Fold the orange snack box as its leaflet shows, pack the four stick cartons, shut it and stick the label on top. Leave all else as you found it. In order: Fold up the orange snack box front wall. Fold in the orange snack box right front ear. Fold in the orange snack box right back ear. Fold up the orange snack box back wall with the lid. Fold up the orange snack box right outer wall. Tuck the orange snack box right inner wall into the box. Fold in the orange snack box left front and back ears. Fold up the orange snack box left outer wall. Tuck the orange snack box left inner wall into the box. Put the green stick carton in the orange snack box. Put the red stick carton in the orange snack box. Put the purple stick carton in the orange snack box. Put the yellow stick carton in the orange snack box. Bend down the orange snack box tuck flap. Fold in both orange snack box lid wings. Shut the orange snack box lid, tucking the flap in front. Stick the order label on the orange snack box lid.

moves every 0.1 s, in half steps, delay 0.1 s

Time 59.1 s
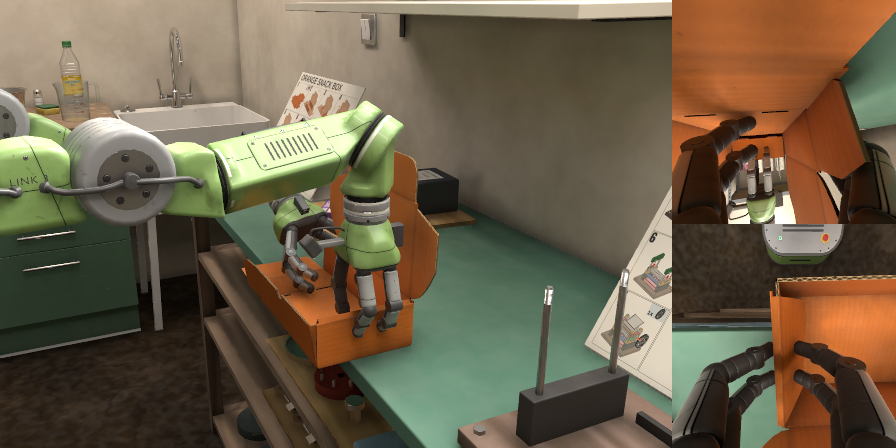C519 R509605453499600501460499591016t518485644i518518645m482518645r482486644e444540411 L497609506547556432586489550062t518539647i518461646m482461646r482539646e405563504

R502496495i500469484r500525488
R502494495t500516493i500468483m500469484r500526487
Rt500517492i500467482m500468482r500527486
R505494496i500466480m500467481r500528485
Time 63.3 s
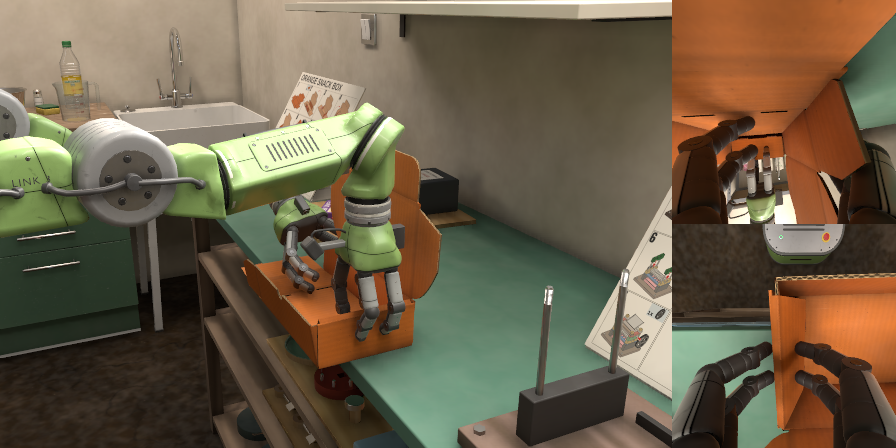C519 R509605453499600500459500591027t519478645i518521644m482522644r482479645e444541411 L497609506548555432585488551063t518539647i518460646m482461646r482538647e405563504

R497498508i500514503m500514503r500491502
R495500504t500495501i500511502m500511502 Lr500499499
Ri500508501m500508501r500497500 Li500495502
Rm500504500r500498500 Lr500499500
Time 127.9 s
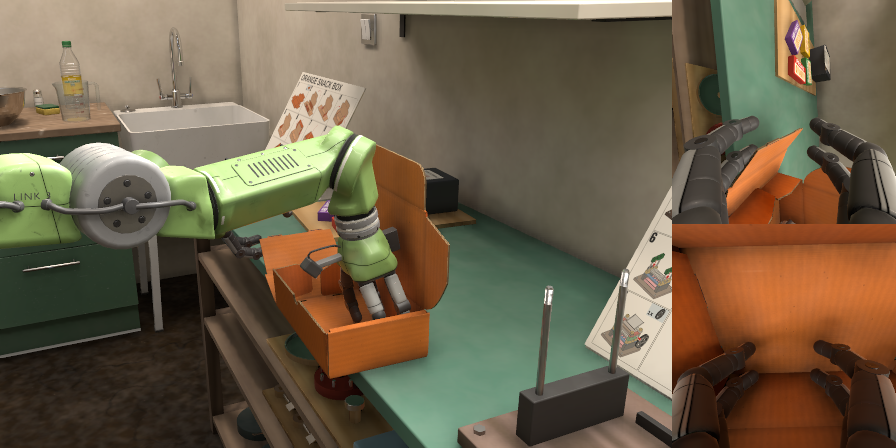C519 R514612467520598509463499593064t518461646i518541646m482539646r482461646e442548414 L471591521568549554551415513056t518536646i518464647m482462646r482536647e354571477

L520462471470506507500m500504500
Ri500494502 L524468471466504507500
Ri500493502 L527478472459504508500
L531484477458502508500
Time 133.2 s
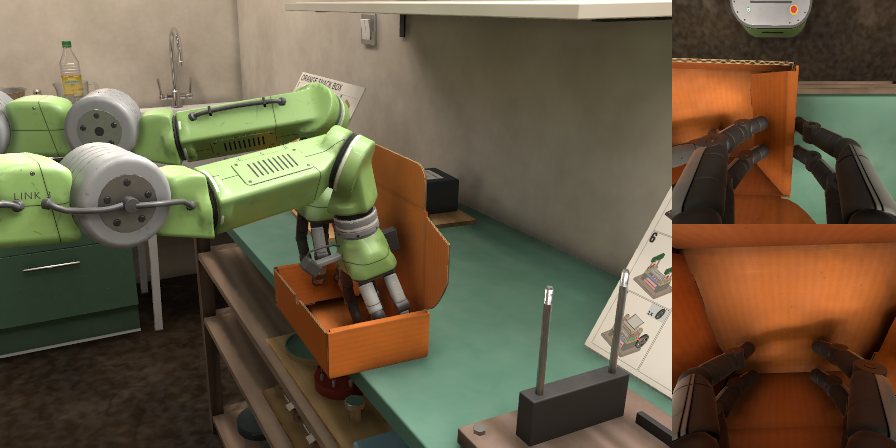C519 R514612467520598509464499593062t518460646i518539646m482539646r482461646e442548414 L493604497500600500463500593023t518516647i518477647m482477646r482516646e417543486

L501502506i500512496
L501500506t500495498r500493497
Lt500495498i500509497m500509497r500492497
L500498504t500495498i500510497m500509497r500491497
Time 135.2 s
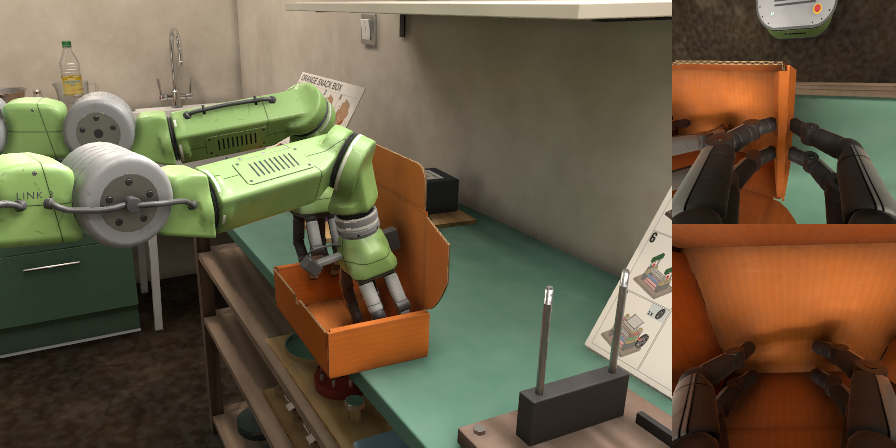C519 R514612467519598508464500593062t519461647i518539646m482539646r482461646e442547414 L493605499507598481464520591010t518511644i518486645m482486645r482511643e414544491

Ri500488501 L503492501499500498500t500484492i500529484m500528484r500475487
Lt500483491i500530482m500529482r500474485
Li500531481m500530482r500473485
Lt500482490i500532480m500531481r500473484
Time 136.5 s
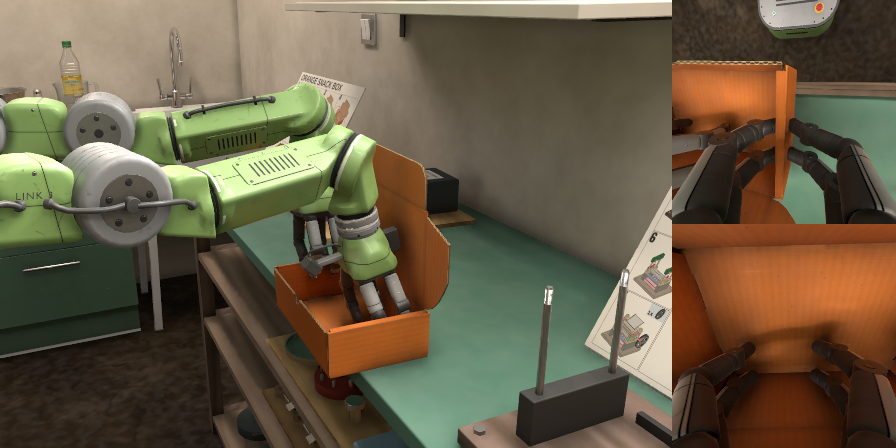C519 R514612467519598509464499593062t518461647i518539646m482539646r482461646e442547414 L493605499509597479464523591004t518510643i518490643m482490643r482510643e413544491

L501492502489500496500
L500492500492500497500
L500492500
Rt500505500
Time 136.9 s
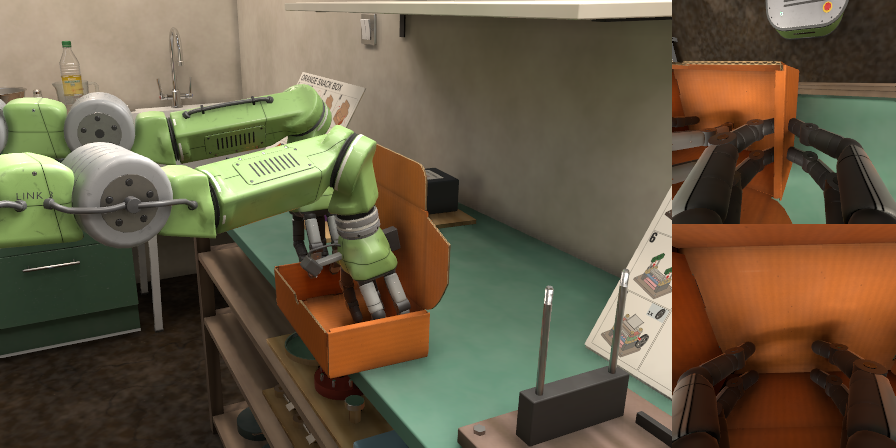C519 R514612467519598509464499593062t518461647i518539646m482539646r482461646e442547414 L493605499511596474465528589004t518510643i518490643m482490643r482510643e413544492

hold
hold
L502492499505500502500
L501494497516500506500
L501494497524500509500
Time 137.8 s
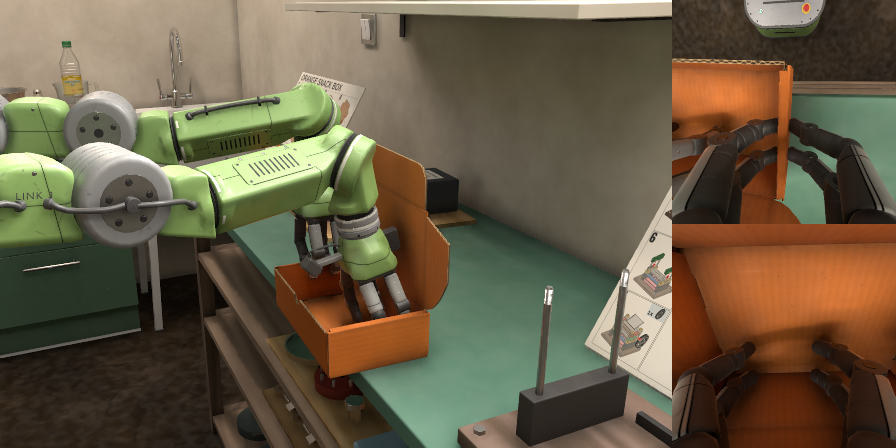C519 R514612467520598509464499593062t518461646i518539646m482539646r482461646e442547414 L493605499503600494463507593004t518510643i518491642m482490642r482510643e416543487

hold
Li500524486m500524486r500473483
hold
hold
Lt500489495i500516492m500516492r500480489
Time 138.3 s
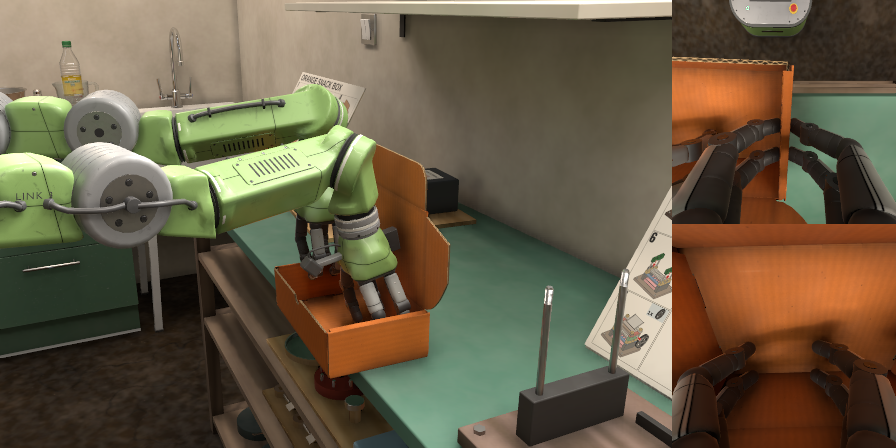C519 R514612467520598509464499593062t518461646i518539646m482539646r482461646e442547414 L493605499501600500463500593004t518510643i518491642m482491642r482510643e417543486

Lt500493498i500509496m500510496r500486494
L500496500504502489500t500496499i500505498m500506498r500491496
L497496499511502471500t500498499i500502499m500503499r500493497
L495494498518500454500t500499499i500501500m500501499r500496497
L494492496524500443500t500501500i500499500m500500499r500497498
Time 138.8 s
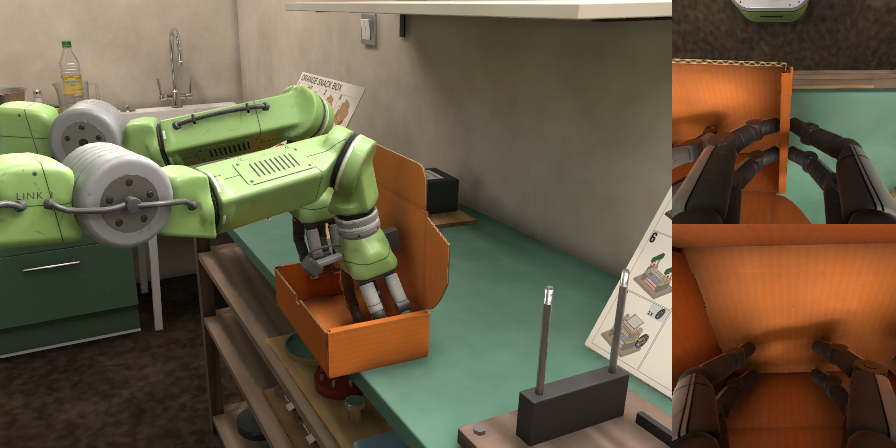C519 R514612467520598509464499593062t518461647i518539646m482539646r482461646e442547414 L493604499518598507463500593006t518511644i518489643m482488644r482511644e406549484

L494492496525500435500i500499501r500499499
L491492495526500433500t500502501i500499501m500499500r500500499
L491494495526500433500t500498500i500503500m500503500r500496499
L494494496525500435500t500497500m500503500r500497500
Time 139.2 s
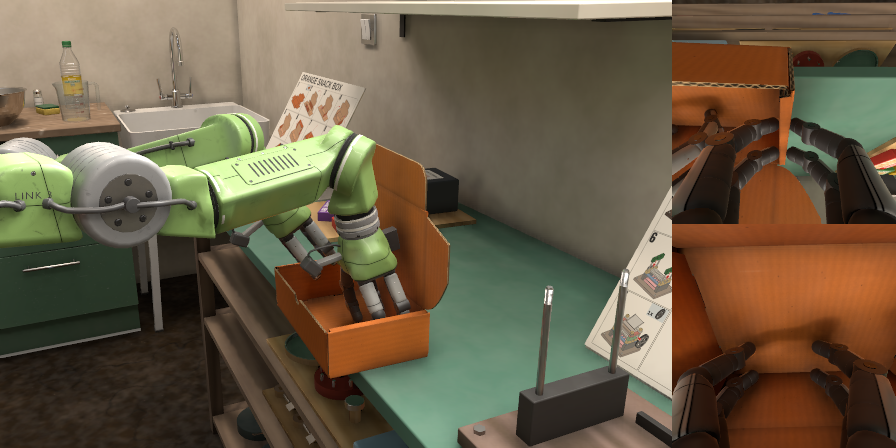C519 R514612467520598509464499593062t518461647i518539646m482539646r482461646e442547414 L492601499559577523463500593009t518512645i518487644m482488643r482510643e380562479

L496496495524504447500
L498498496525508464500t500497500i500504499
L500500496527514483500i500505499m500501500r500499500
L502502495530520499500t500497499m500501500r500498500
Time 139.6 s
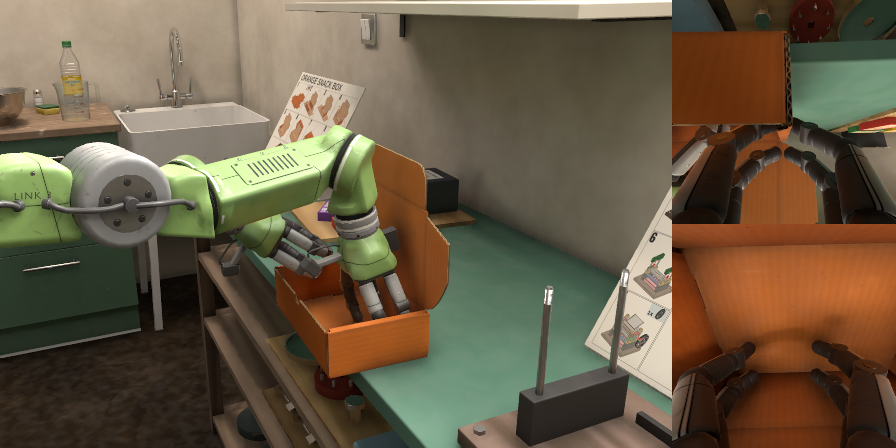C519 R514612467520598509464499593062t518461647i518539646m482539646r482461646e442548414 L492600498578554531468493594007t519510645i518488645m482490643r482508643e366567479

L505504496525516506500m500502500
L504504498513508505500t500497499i500506498
hold
hold
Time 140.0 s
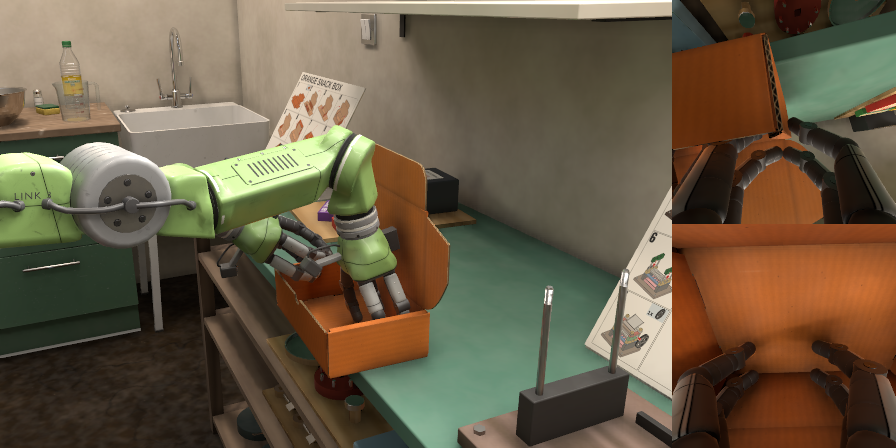C519 R514612467520598509464499593062t518461647i518539646m482539646r482461646e442548414 L492600497579552531475481595007t519510645i518488645m482492644r482507643e366567479

hold
hold
L504510500t500496498i500508497m500503499r500497499
L504518500t500491496i500515494m500509496r500491496
L502524499t500489495i500518492m500513494r500487494
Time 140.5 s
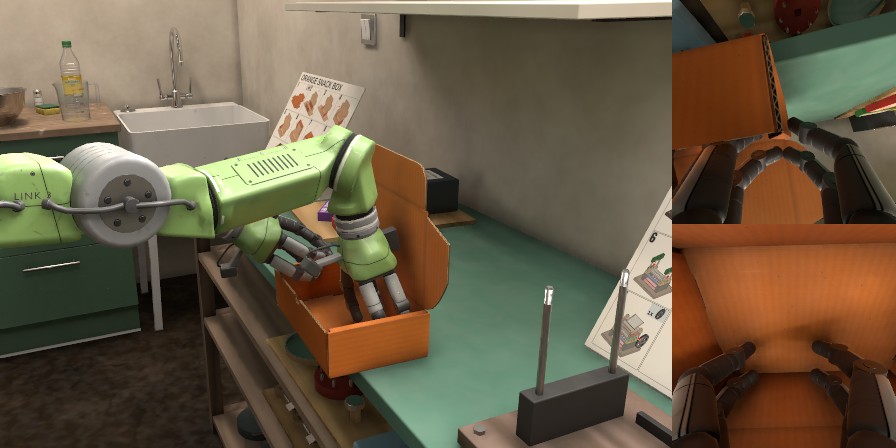C519 R514612467520598509464499593062t518461647i518539646m482539646r482461646e442548414 L492600498579552531475481595006t519510645i518488645m482492643r482506643e366567479

L502530499t500488495
L501536502
L501538502
Rt501504500 L501538502
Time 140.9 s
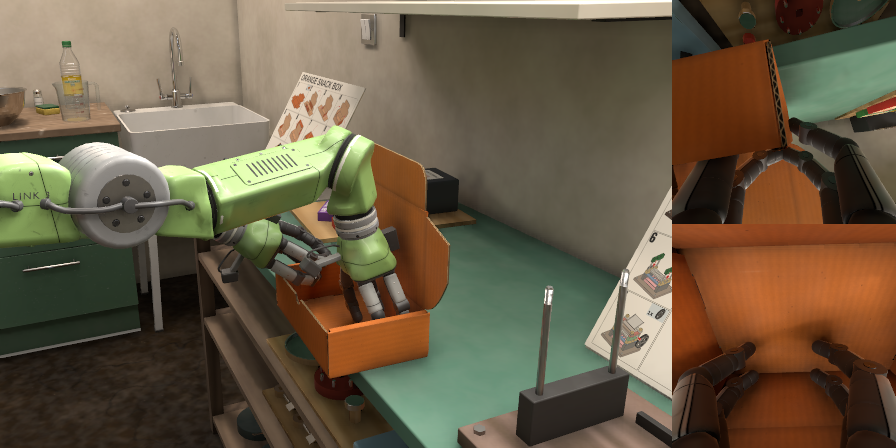C519 R514612467520597509464499593062t518461647i518539647m482539646r482461646e442548414 L492602497580552531475482595004t518510645i518490644m482494643r482505643e366568479

L501540502
L499540503
hold
hold
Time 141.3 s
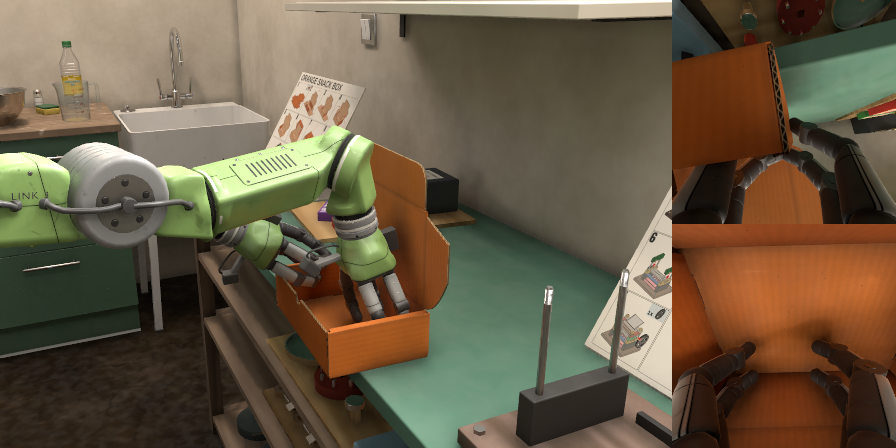C519 R514612467521597509464499593061t518461647i518539647m482539646r482461646e442548414 L492602497580552530475482595004t518511645i518490643m482493643r482505643e367568479

L499540503t500489496i500512496m500508497r500492497
Ri500489500 L499542503t500491497i500509498m500506498r500494498
Lt500492497i500507498m500504498r500496498
Lt500493497i500506498m500503499r500497499
Li500505498m500502499r500498499
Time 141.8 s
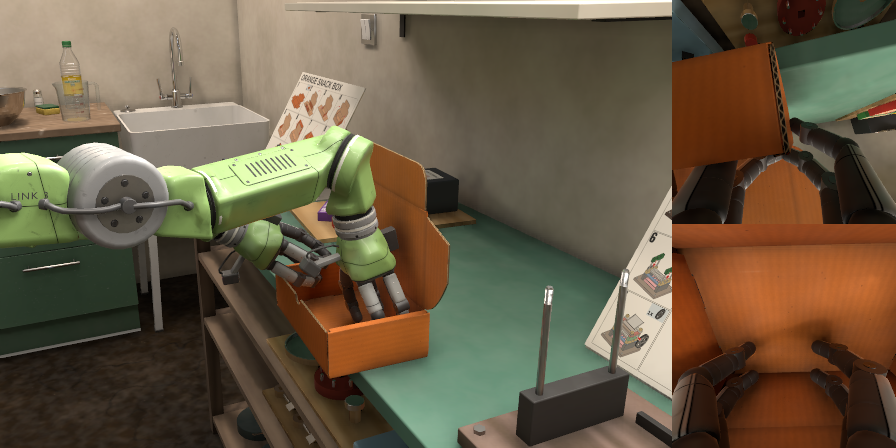C519 R514612467521597509464499593061t518461647i518539647m482539646r482461646e442548414 L492602497580552530475483595005t518511646i518490644m482493643r482505643e367568479

Lt500494498i500505499r500499500
Li500504499m500502499
Rt501504501i500489501
Li500504499m500501500r500500501
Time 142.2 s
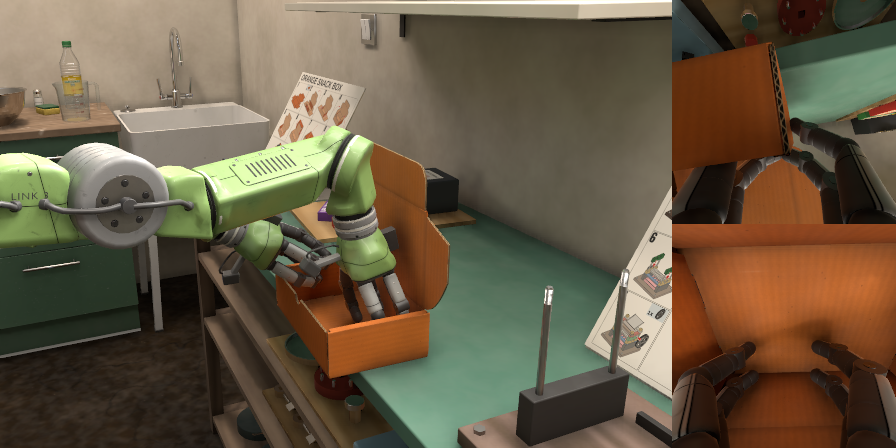C519 R514612467521597509464499593061t519461647i518539647m482539646r482461646e442548414 L493603497580552530475483595006t518512646i518490644m482492644r482505642e367568479

Lt500494498
Rt501503500i500490500 L497538503t500493498i500506498m500504499r500498500
R499526494 L497526503t501487494i500514494m500512494r500490496
R502518495 L497514503t501483492i500520490m500518490r500485492
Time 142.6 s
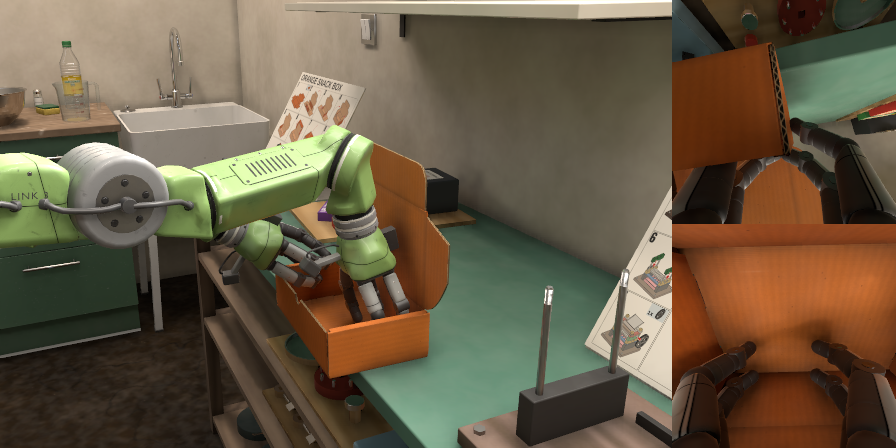C519 R514612467520598509464499593061t519462647i518539647m482539646r482461646e442548414 L492602497580553530475483595005t518511646i518490644m482492644r482505643e367568479

R505512496 L499506503t500483492r500484492
R505508497t500502499 L500500504t500483492i500521490m500517491
R510506513 L505500515
R518506529t499499499 L514500531
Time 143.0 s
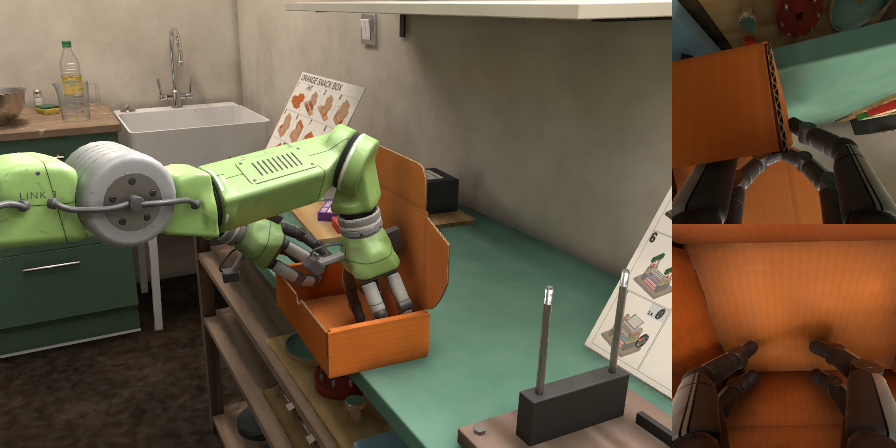C519 R516612468519598508464499593054t519464646i518534647m482539646r482461646e443547415 L493602498579553531475482595004t519509645i518489645m482493643r482504642e367568479

R525506546499498498500t499497500i500496499 L524500548502498499500
R530506556499496498500i500499499 L529500559
R535506566i500501500 L532500565502498499500i500523488
R535504567499496498500i500503500 L531500567502498499500
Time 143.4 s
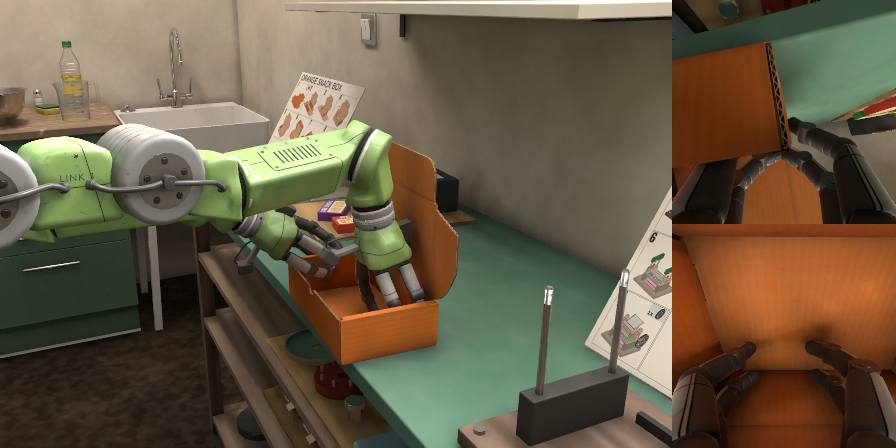C519 R522612479519598508462500593054t518462646i518532646m482539646r482461646e451542425 L499602509579553532474481595004t519509645i518489645m482493643r482504642e373567479

R535504566499496498500i500504501 L530500565502496499500
R533504562i500505501r500499501 L528500562
R527504554i500506501 L526500552
R521504541499498498500i500507502 L521500541500498500500
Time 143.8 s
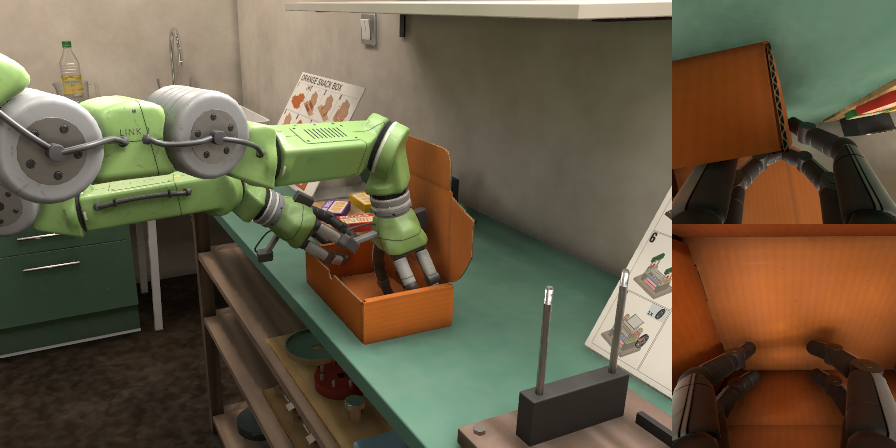C519 R529612492519598508461500592056t518461646i518533646m482539646r482462647e461532436 L505602522578553533473481594004t519509646i518489645m482493643r482504642e381567482

R511504524i500508501 L511500524
Ri500509502r500498500
Ri500509502
Ri500510502
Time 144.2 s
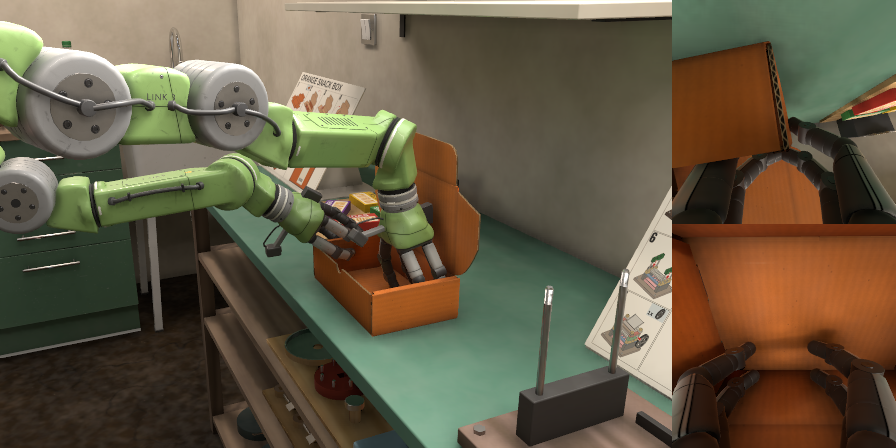C519 R531612495519598508460501592057t518461646i518535646m482539646r482462647e464529440 L507602525578553534472482594004t519510646i518490645m482493643r482504642e383567483

Ri500510502 L499500498
Ri500511501r500498500
Ri500511501 Lt500492496i500512495m500509496r500492496
Ri500512501 Lt500499500i500501500m500501500r500499500
Lt500501500i500499500m500499500r500501500
Ri500511501 Lt500501500i500498500m500499500r500501500
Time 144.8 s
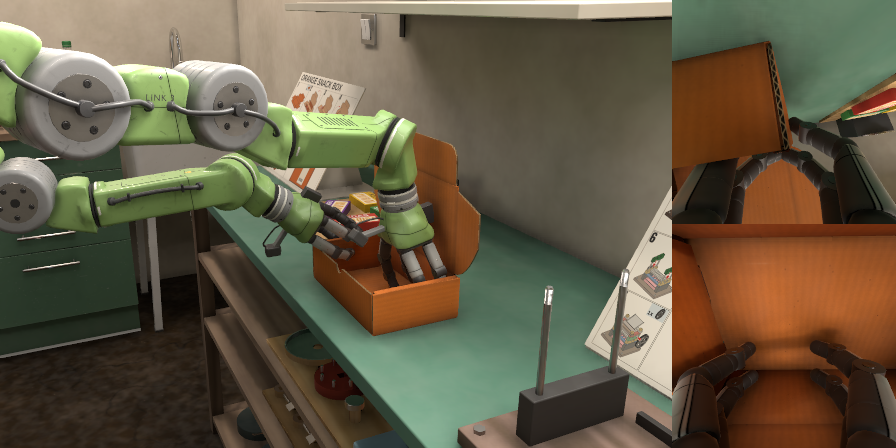C519 R531612495520598508460500592060t518461646i518538646m482539646r482461647e464529440 L506602525578553534472481594007t519512646i518489645m482491644r482505643e383567483

R495506498500500500500i500511501 Lt500501500i500498500m500498500r500502500
Rr500500499 Lt500502499i500497500m500498499r500503500
Rr500501500 Lt500509500i500489501m500490501r500512502
Lt500517499i500480501m500483502r500519503
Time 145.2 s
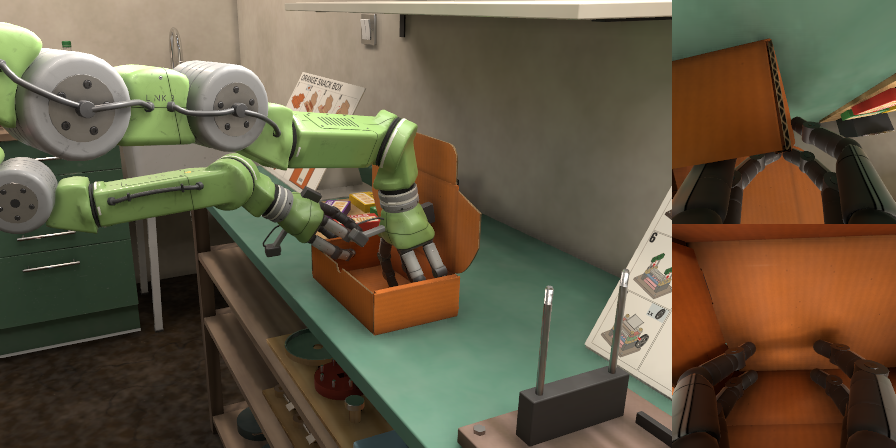C519 R531612495519598509460500592065t518461646i518542647m482539646r482460646e464529440 L506602525578553534472481594016t519516646i518485645m482488644r482509643e383567483

Ri500506500 Lt499523499i500473500m500478502r500523503
Ri500505501 Lt500515500i500473499m500482502r500520502
Rt500499500i500504501 Lt500506501i500479499
Ri500503501 Li500486499r500507500
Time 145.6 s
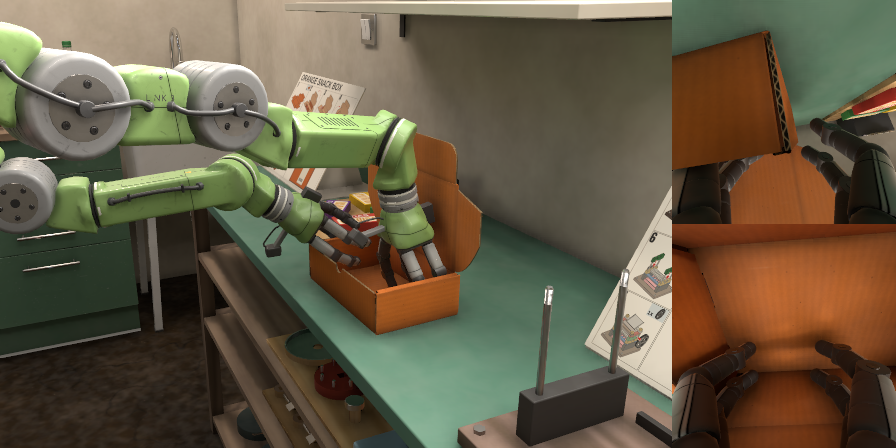C519 R531612495519598508460500592065t518462646i518543647m482539646r482461647e464529440 L507602525578553534472481594062t518537646i518458646m482468646r482531646e383567483

R496496495i500502501 L499492498i500494499
R493482494i500501501 L499480498i500499500m500499500e502506499
R489454494 L499460498i500507501
R484424494i500496499 L499442498i500513502m500499500
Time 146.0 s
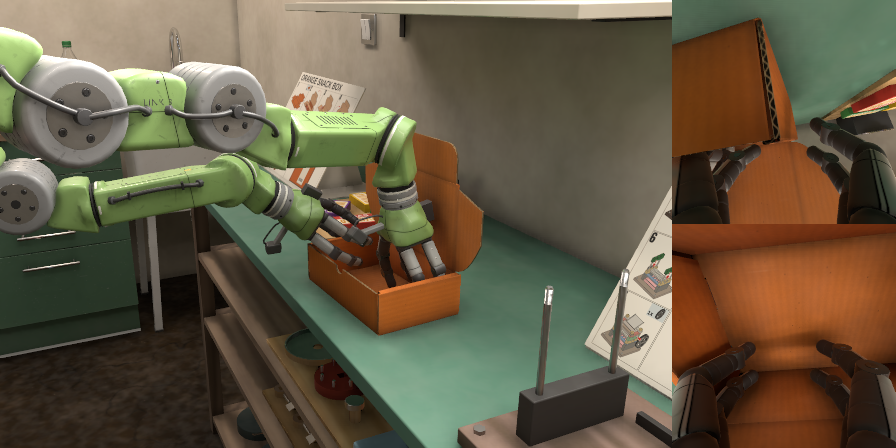C519 R530609495519598508460500592067t518461646i518544648m482539646r482461647e462529438 L507599525578553534472481594069t519536647i518451645m482465647r482536646e383567483

R477406480497494499500i500495499 L494438505491496513500i500512501
R469404452495482503500 L487446515473488537500
R468422422492466502500 L481454522459482554500i500504500
R477446398493452499500 L477458522453480561500
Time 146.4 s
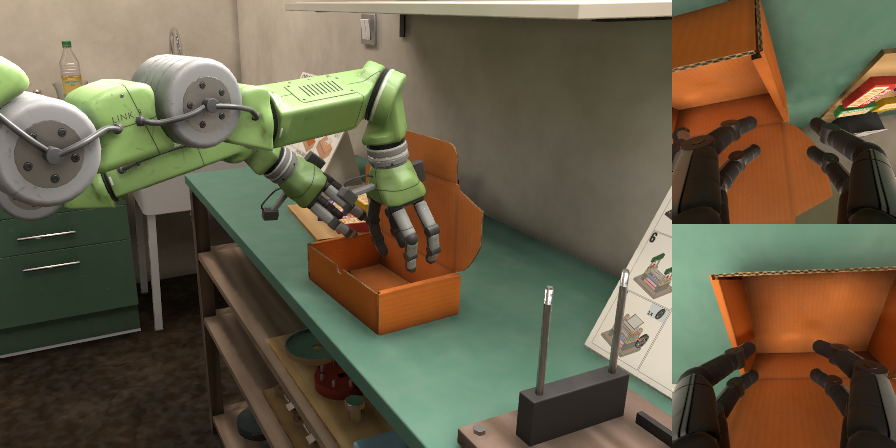C519 R525591486519598508449503586063t518461646i518540647m482539646r482461647e455527430 L504589528563572529468490594058t519536647i518463646m482464647r482536646e393559486

R488468382493442494500 L460466509460484556500
R493480371492436493500 L435474488472490544500
R491486365494434492500 L412488466480496533500
R490486364494434492500e477516451 L397492453487498528500e463490486
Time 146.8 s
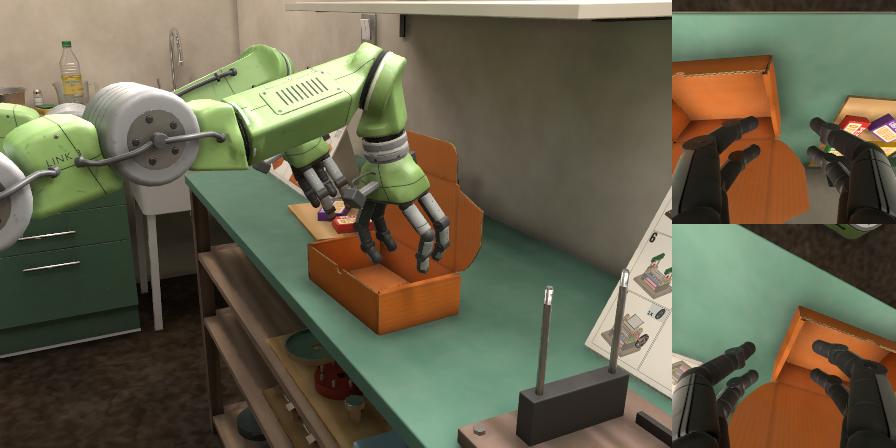C519 R523586462520597512419509557062t518461646i518540647m482539646r482461647e446534413 L492584526535593514462500593057t519536647i518464646m482464647r482536646e400547490

R490486364494432492500e486502460 L390496447489500525500e453510480
R493486365495432489500e487496462 L390500447491500524500e451520479
R493490365497434488500 L415502460493500519500e464518484
R495490366497434488500 L457502478
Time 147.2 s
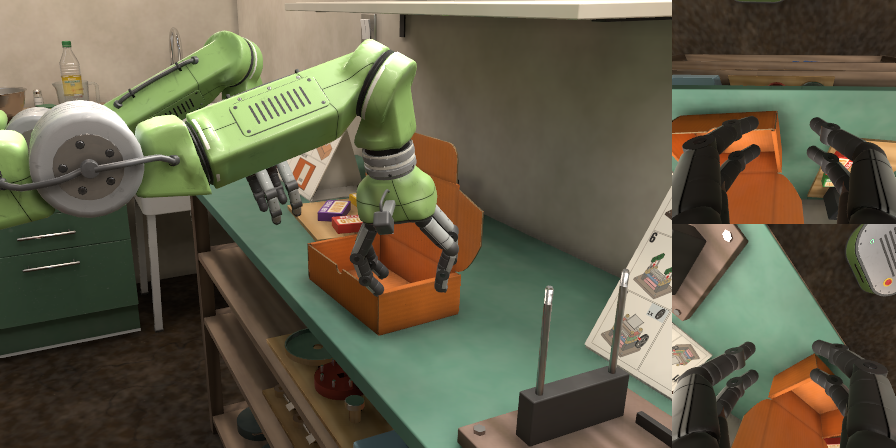C519 R522583435519596518402517514062t518461646i518540647m482539646r482461647e438536398 L471584516522597509462500593057t519536647i518464646m482464647r482536646e390550486

R494490368495434489500
R497488369493432490500
R496490396495446494500
R496494444497472497500
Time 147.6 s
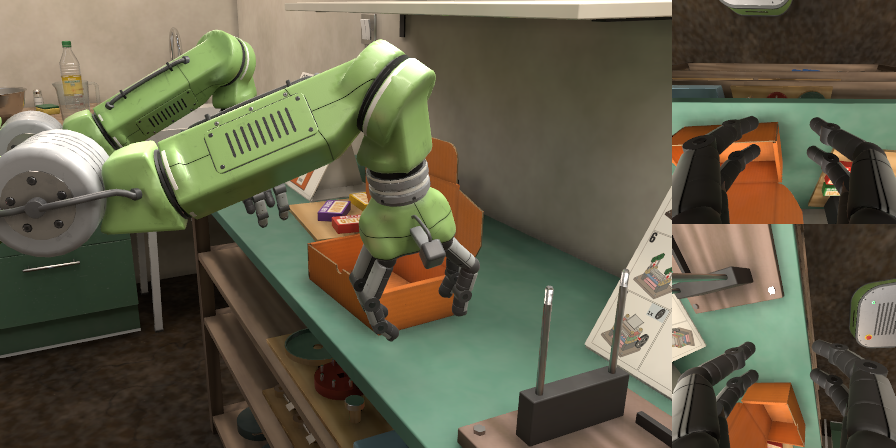C519 R522581410517596524407523470062t518461646i518540647m482539646r482461647e436540390 L470584515520598508462500593057t519536647i518464646m482464647r482536646e389550486

hold
hold
hold
hold
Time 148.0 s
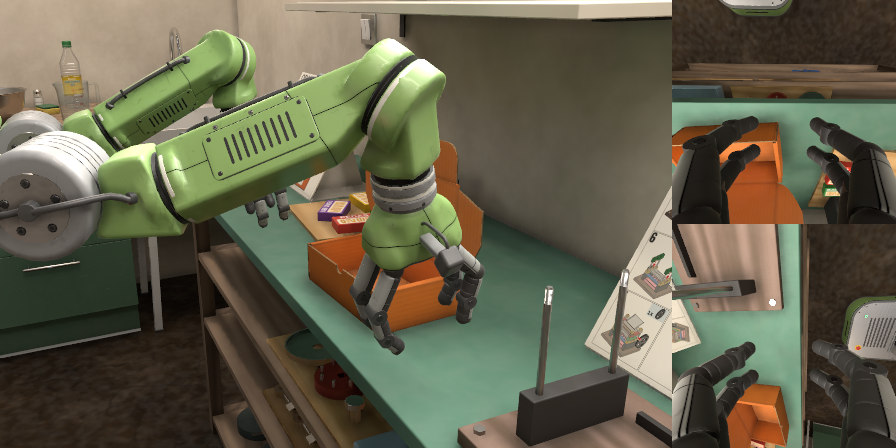C519 R521581408516596523409523467062t518461646i518540647m482539646r482461647e437540389 L470584515520598508462500593057t519536647i518464646m482464647r482536646e389550486

hold
L495498498
hold
hold
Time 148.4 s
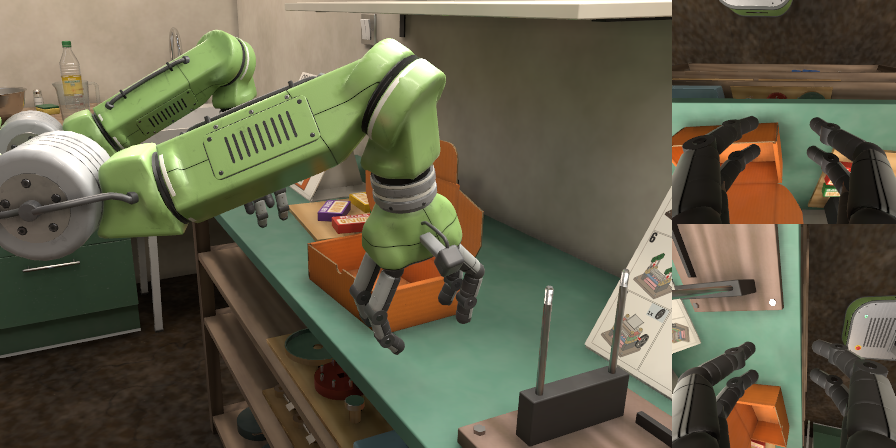C519 R521581408516596523409523467062t518461646i518540647m482539646r482461647e437540389 L470584515520598508462500593057t519536647i518464646m482464647r482536646e389550486

hold
hold
B505505500
B516513501
L499500503 B528523501
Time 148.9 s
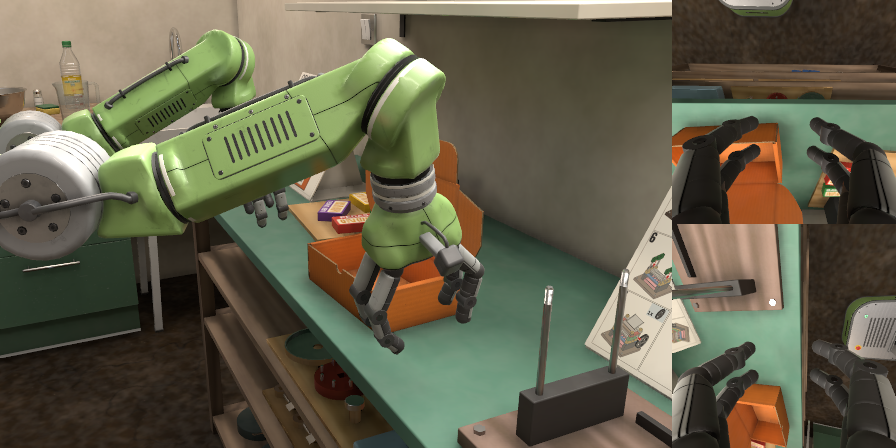C519 R522580409516596524409524467062t518461646i518540647m482539646r482461647e438540392 L470583515520598509462500593057t519536647i518464646m482464647r482536646e390550489

L503504512498500501500 B538531502
B545538502
L504506509 B548540502
B546539502
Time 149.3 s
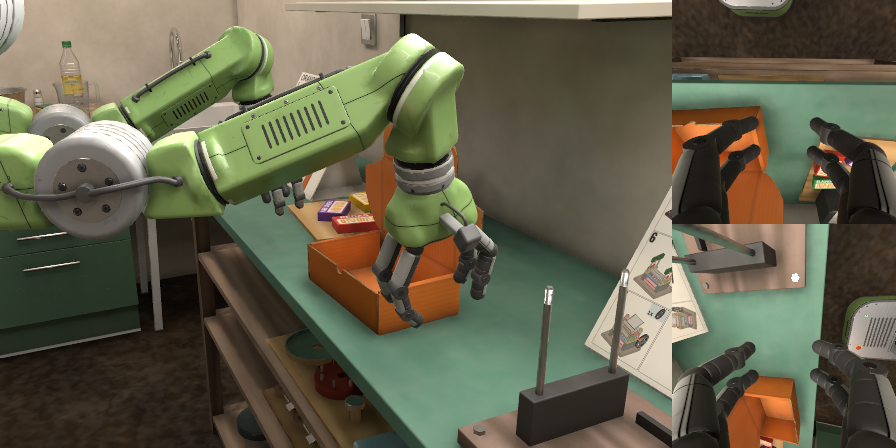C519 R532581429516596523409523466062t518461646i518540647m482539646r482461647e449540412 L479584535519598508462500592057t519536647i518464646m482464647r482536646e401550509

B541534502
B532527501
B521517500
B509507500
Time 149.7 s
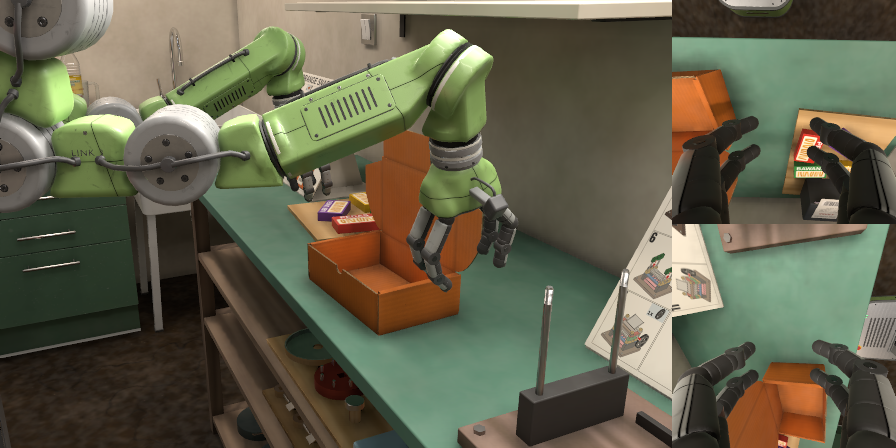C519 R541581448516596523409523466062t518461646i518540647m482539646r482461647e456540428 L488584555519598508461500592057t519536647i518464646m482464647r482536646e408550524

hold
hold
hold
hold
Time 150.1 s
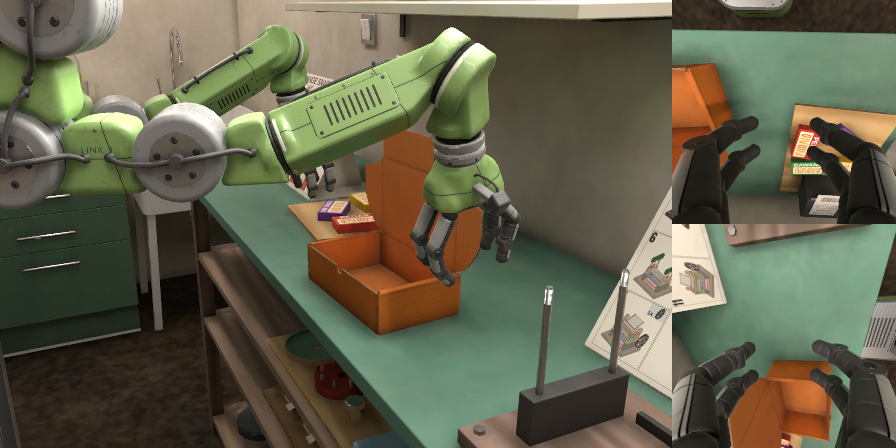C519 R541580448516596523409524466062t518461646i518540647m482539646r482461647e457540429 L488583554520598508462500592057t519536647i518464646m482464647r482536646e408550525

hold
L501502506
hold
hold
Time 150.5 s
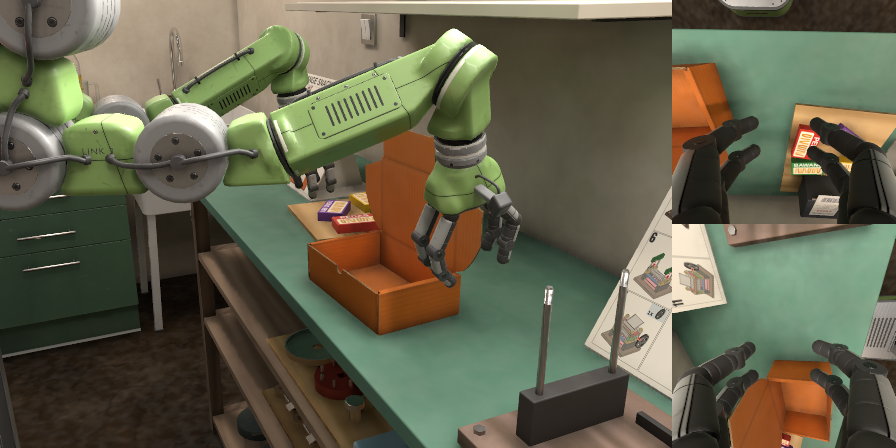C519 R542581449516596523409523466062t518461646i518540647m482539646r482461647e457540429 L489584555519598508461500592057t519536647i518464646m482464647r482536646e409550525

hold
hold
R527498510497498508500t500494500i500505500m500506500r500494500e545496508 L533504533501498497500t500505500i500495500m500494500r500506500e502500499
R549494519495498513500t500489500i500511500m500512500r500489500 L569510568502498495500t500511500i500489500m500489500r500511500
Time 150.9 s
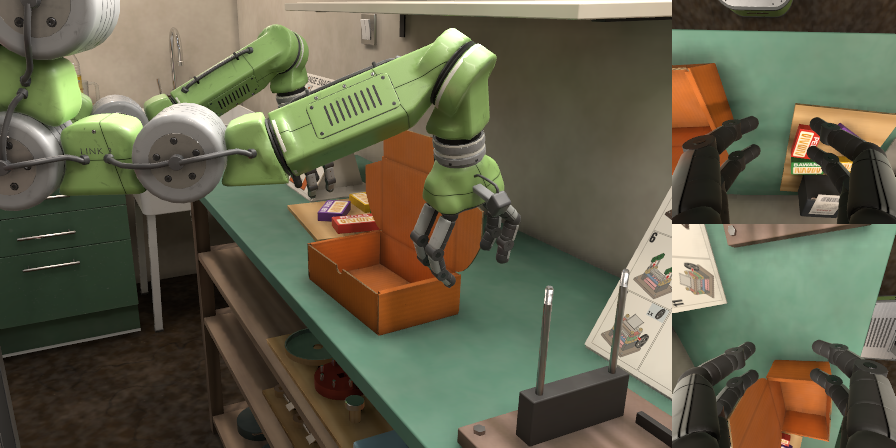C519 R542581448516596523409523466063t518461646i518540647m482539646r482461647e460540429 L489584555520598508461500592057t519536647i518464646m482464647r482536646e410549526

R545494517496498511500t500484500i500516500m500516500r500484500 L590512586502496495500t500516500i500484500m500484500r500516500
Rt500483500i500518500m500518500r500482500 L592512585502496495500t500517500i500482500m500482500r500518500
Rt500483500i500518500m500518500r500482500 L585510584504496494500t500517500i500483500m500482500r500518500
Rt500483500i500518500m500518500r500482500 L579506580503496492500r500512500
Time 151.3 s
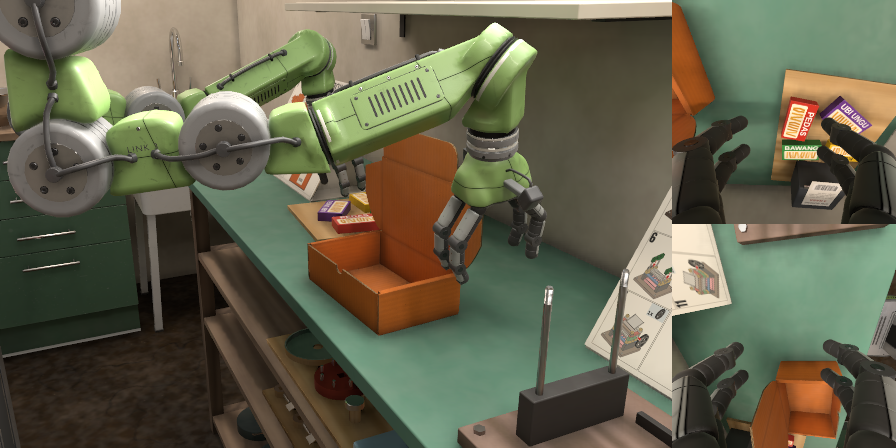C519 R549581451509597521408516465100t518442647i518558647m482557647r482442647e468537431 L507587571522597509459500591093t519555647i518446647m482446647r482554647e427546536

Rt500488500i500513499m500514500r500487499 L574514574
R496498500i500507499 L569528568502498499500
Rt500497500m500502500 L557546557500498504500
L547556544497500508500
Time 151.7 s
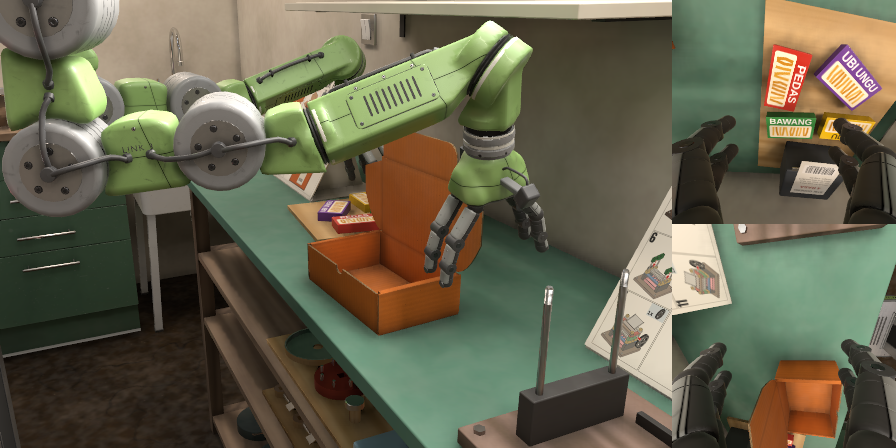C519 R548580451510597521408517465126t518427647i518573647m482575647r482427647e468537431 L522591586522597510458500591110t519563647i518438647m482437647r482563647e442540546

Ri500501500r500499500 L524542524498500505500
L506514508501500502500
hold
hold
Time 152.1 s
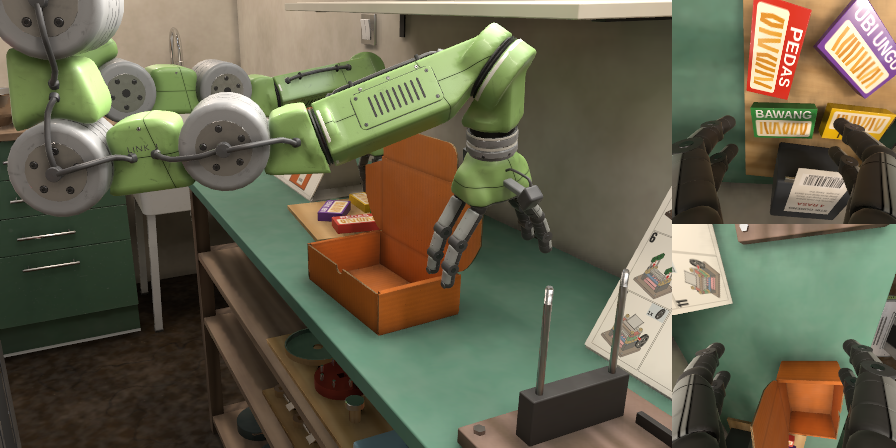C519 R549580451509597521408516465126t518426647i518574646m482574647r482426646e468537431 L527599591518598508457500590110t519563647i518438647m482437647r482563647e446537549

hold
hold
L501500502
hold
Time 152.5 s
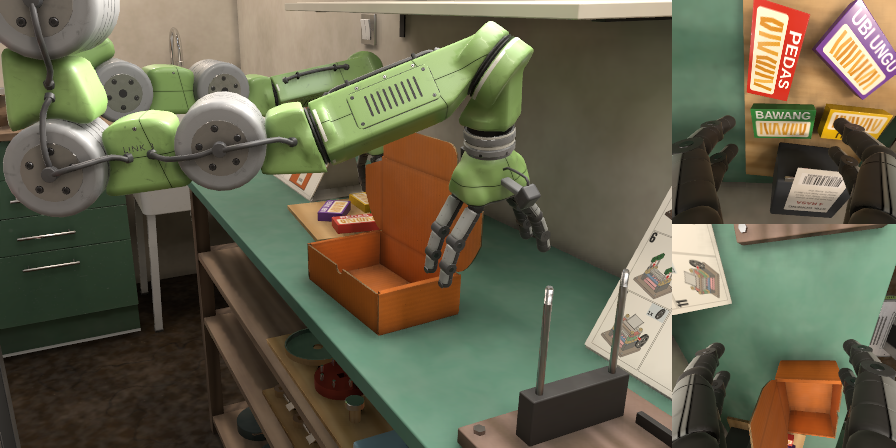C519 R549580451509597521408517465126t518426647i518574646m482574647r482426646e468537431 L527598590519598509457500591110t519563647i518438647m482437647r482563647e446537549

R498498501
hold
hold
hold
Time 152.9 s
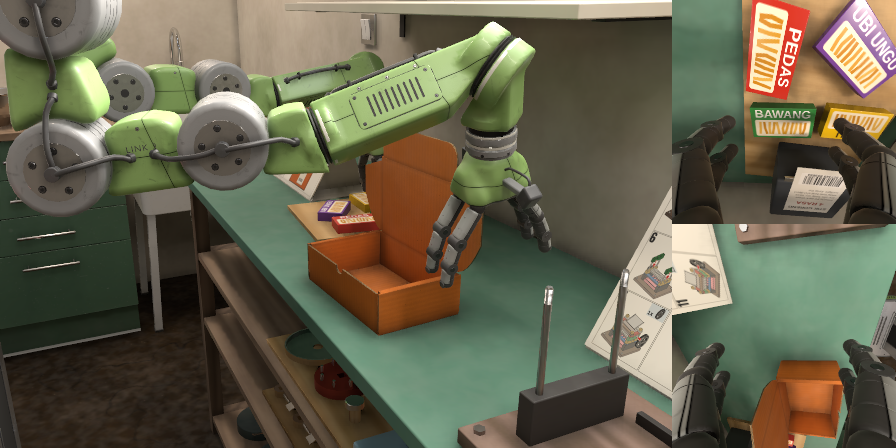C519 R549580451509597521408517465126t518426647i518574646m482574647r482426646e468537431 L527598591519598509457500591110t519563647i518438647m482437647r482563647e446537549

L506520493
L512540488
L511544491
L508530498
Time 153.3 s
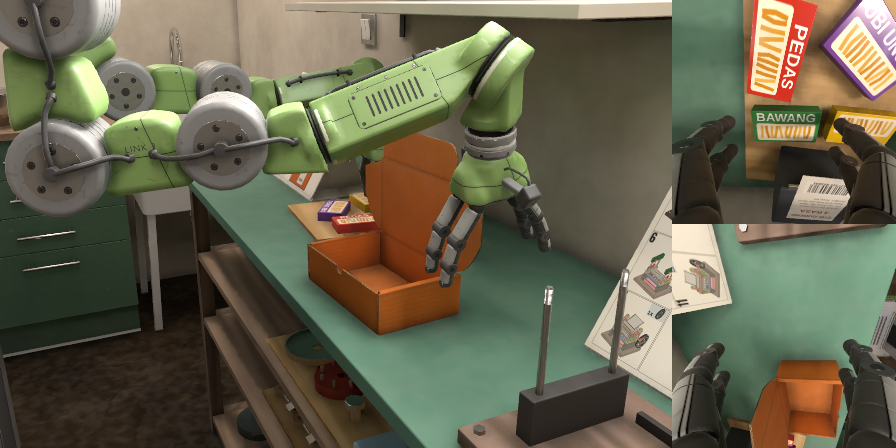C519 R549580451509597521408517465126t518426647i518574646m482574647r482426646e468537431 L529604589518598509457500591110t519563647i518438647m482437647r482563647e448538548

L503518501
L500510500
L500502496
L501500493
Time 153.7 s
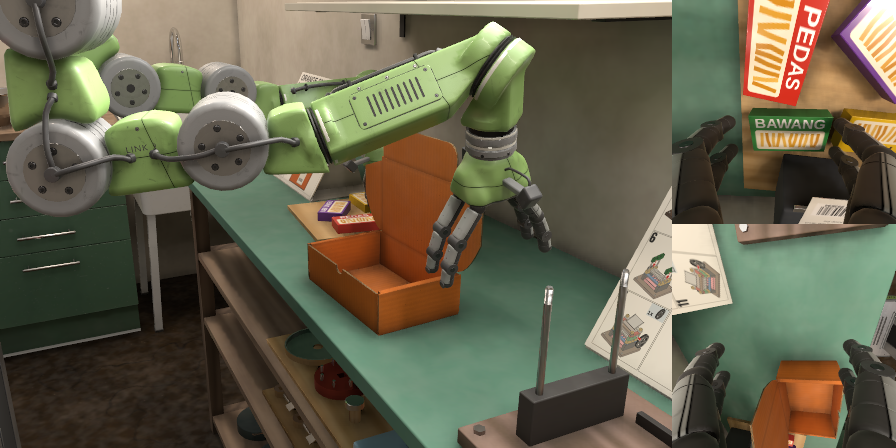C519 R549580451509597521408517465126t518426647i518574646m482574647r482426646e468537431 L530608589519598509457500591110t519563647i518438647m482437647r482563647e449539549

L502498490
L502498490
hold
L498498501
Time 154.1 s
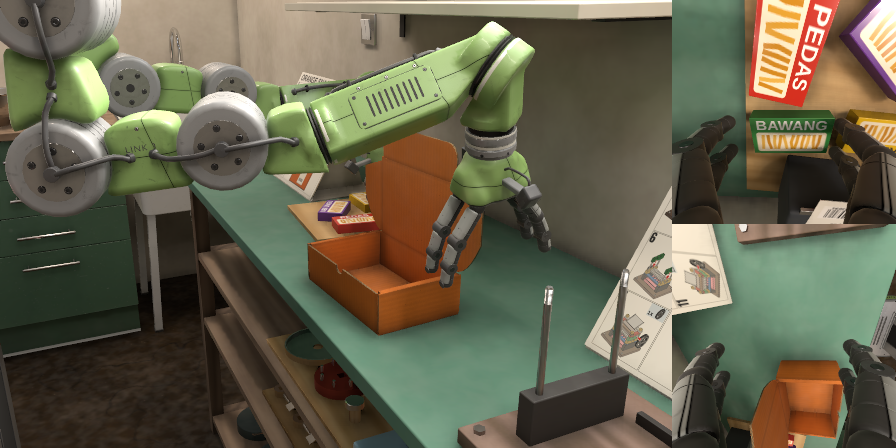C519 R549580451509597521408517465126t518426647i518574646m482574647r482426646e468537431 L531608588519598509457500590110t519563647i518438647m482437647r482563647e450539548

L495498503
hold
hold
hold
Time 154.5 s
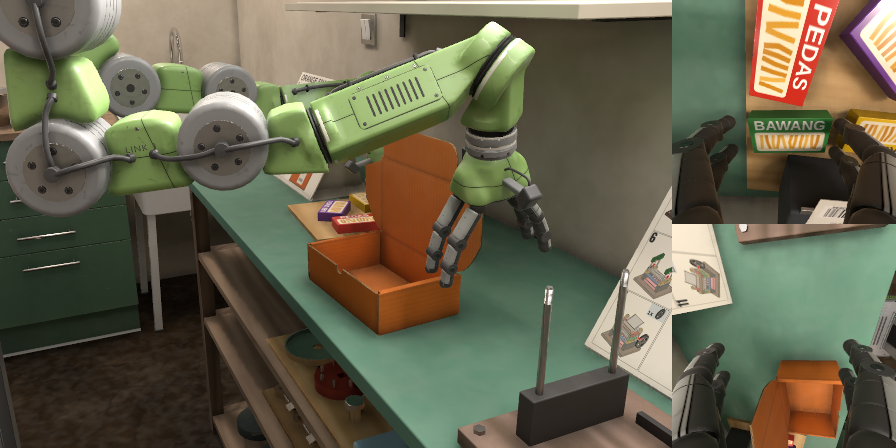C519 R549580451509597521408517465126t518426647i518574646m482574647r482426646e468537431 L531608588519598509457500591110t519563647i518438647m482437647r482563647e449539548

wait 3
L495496498
hold
hold
L497500499
